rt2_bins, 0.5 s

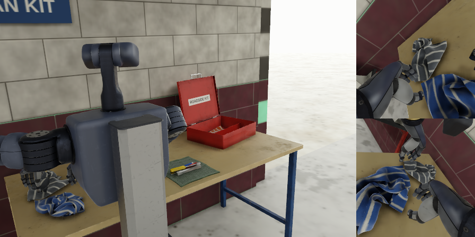R 480 49 83, 0 0 -100, 87 49 0, 38, tips 15 20 125, 21 74 126, 4 73 125, -13 74 121, -28 75 109. L 557 209 84, 0 0 -100, -100 -1 0, 39, tips 15 -20 124, 21 -74 125, 4 -74 125, -12 -73 121, -27 -75 110. Base. Camera -813 329 697, 80 -54 -25, -56 -82 -4

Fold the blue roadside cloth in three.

0 119 134 101 128 128 128 158 128 128 128 128 128 128 128 128 128 128 128 128 128 128 128 125 129 100 128 126 128 163 128 131 128 128 129 128 128 129 128 128 128 128 128 128 128 128 128 128
